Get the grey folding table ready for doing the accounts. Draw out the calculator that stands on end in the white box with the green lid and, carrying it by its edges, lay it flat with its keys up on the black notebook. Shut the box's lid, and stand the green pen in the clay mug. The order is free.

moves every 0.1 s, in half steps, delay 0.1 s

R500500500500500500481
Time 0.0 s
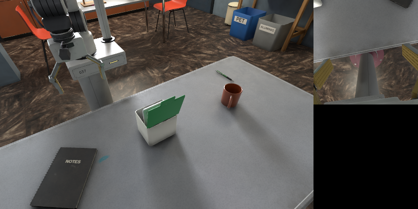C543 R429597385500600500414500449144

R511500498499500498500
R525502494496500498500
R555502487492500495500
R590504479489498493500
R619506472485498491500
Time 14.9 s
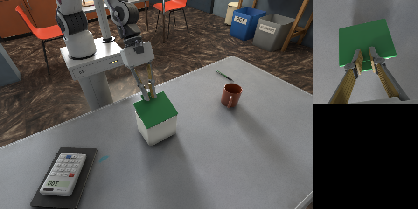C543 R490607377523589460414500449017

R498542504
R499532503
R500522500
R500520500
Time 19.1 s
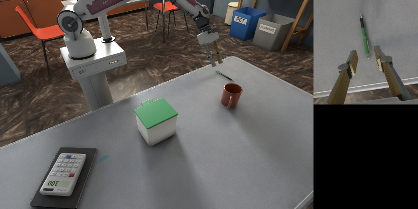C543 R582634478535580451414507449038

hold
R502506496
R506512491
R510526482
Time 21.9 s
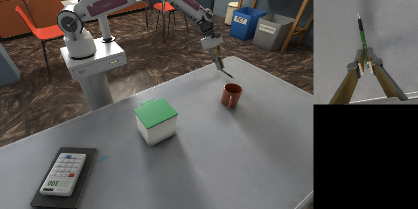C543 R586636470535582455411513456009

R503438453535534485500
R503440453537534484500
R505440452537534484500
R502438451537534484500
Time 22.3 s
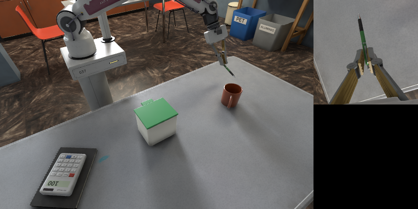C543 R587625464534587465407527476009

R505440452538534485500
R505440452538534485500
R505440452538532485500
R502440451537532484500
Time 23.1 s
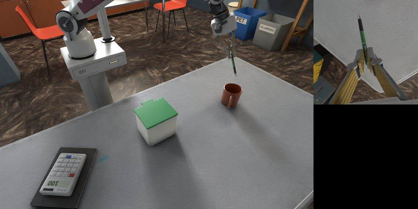C543 R588606448540591488413542526009

R494462442537534484500
R493468440538534485500
R490472435537534484500
R487478435537534484500
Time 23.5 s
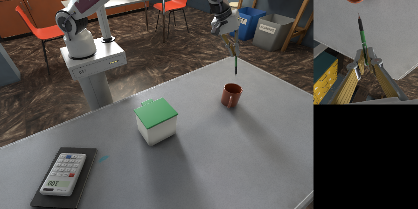C543 R588599439547588499424541550009

R484484432537534484500
R482486431537534484500
R484486430535534485500
R484486430535534485500
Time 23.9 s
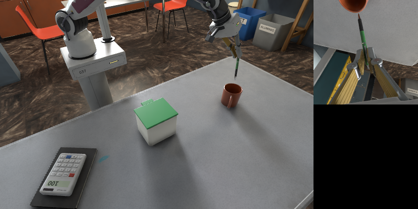C543 R586596429555583507439534571009

R484488432535532485500
R483490435534530486500
R486492447529524489500
R492492460521518492500
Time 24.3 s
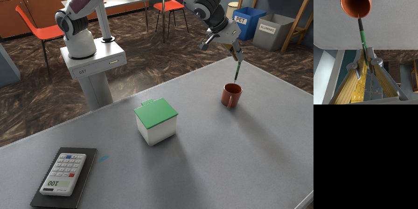C543 R583594418563577512456523587009

R495496477511512495500
hold
R499500498502502499500
R500500500
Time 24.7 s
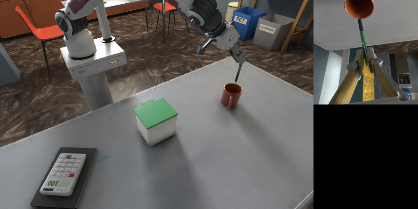C543 R582593413567573514464516592009

hold
hold
R500516500
R499536503
R500564504
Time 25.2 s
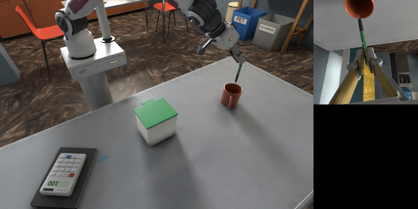C543 R582594413567573514464516592009

R499584506
R499594506
R499594506
R500580504
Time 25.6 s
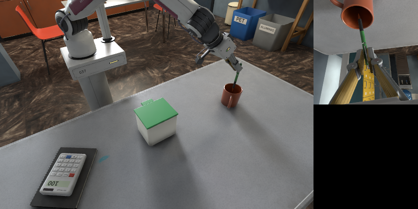C543 R582605413567573514464516592009

R500566504
R499544503
R499528503
hold
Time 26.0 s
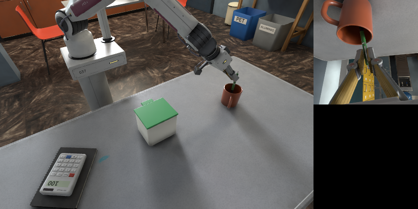C543 R582617414567573514464516592009

R500506500
hold
hold
R500504500500500500520
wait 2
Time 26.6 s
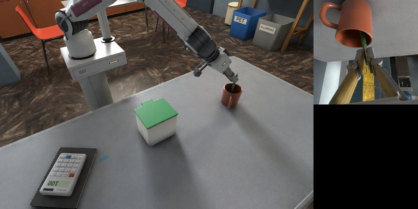C543 R582618414567573514464516592009

hold
R500500500
hold
R494490499
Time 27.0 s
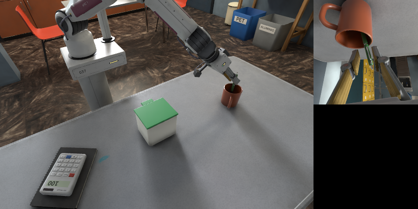C543 R582619414567573514464516592029

R489478497
R475454494
R462432493
R454414491
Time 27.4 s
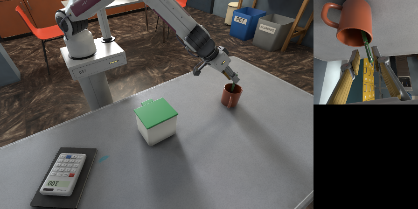C543 R580616414567573514464516592029

R450408491
R454418491501500502500
R465438494
R479462497
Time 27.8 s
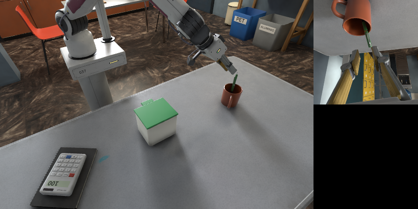C543 R573602412567573513464516592029

R489480497
hold
hold
hold
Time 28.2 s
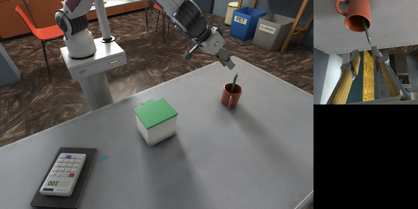C543 R570597412567573514464516592029

hold
hold
hold
hold
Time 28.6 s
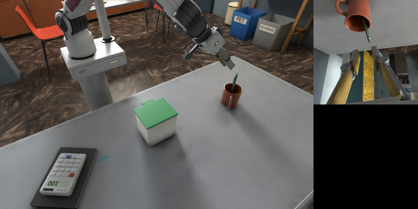C543 R570597412567573514464515592029

hold
hold
hold
hold
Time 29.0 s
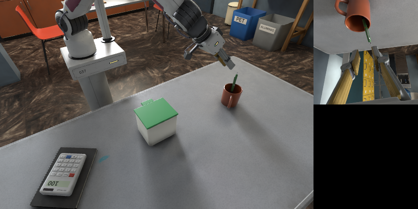C543 R570597412567573514464515592029

done
